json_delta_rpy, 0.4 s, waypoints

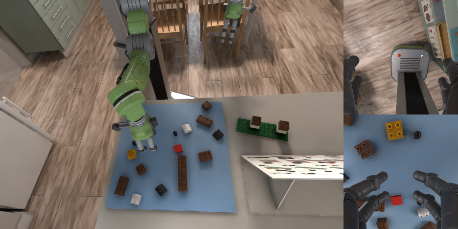R 253 -540 956, 0 1 -100, -52 85 0, 39, tips 18 -28 146, 18 28 147, -18 28 146, -18 -28 146. L 370 118 987, 0 0 -100, 0 -100 0, 126, tips 18 74 147, 18 -74 147, -18 -74 147, -18 74 147. Base. Camera 526 -744 1565, -33 46 -83, 90 42 -13

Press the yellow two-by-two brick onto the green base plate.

{"right": {"position": {"x": -66.1, "y": -53.5, "z": -10.2}, "rotation": {"roll": -0.5, "pitch": 0.2, "yaw": 6.9}, "thumb": {"thumb_x": 0.0, "thumb_y": 0.1, "thumb_z": 0.3}, "index": {"index_x": 0.0, "index_y": 0.7, "index_z": -0.1}, "middle": {"middle_x": 0.0, "middle_y": -0.2, "middle_z": 0.0}, "ring": {"ring_x": 0.0, "ring_y": 0.2, "ring_z": 0.0}}, "left": {"position": {"x": -0.1, "y": -0.2, "z": 0.1}}, "base": {"forward": -0.1, "left": 0.0, "turn_left": 0.0}}
